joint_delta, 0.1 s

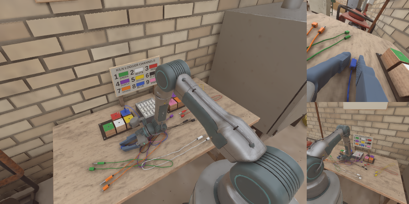R joints -1 67 105 103 66 1, 571 230 22, 24 90 -37, 97 -21 11, 21. Torso joints 282. Base. Camera 45 324 760, 66 -40 -64, -54 -84 -3

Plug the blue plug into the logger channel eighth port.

R499505499508500495495
